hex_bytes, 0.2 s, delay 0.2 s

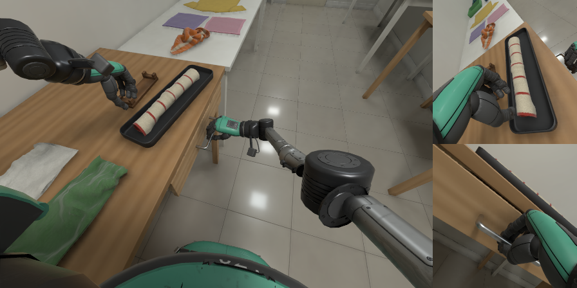R -33 557 436, -58 80 17, -77 -60 22, 0, tips 15 43 122, 21 52 126, 6 49 123, -12 52 121, -28 58 110. L -246 309 375, 2 100 7, -20 8 -98, 26, tips 15 -26 124, 21 -68 125, 4 -67 125, -13 -68 122, -28 -70 109. Base. Head 11 49. Camera 1317, -1 81 59, 100 2 0

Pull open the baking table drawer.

7EE7967D583A7F8813FFF800800800800800800800800800800800800800800800800800800800800800BA4800800800800800800800800800800800800800800800800800800800800
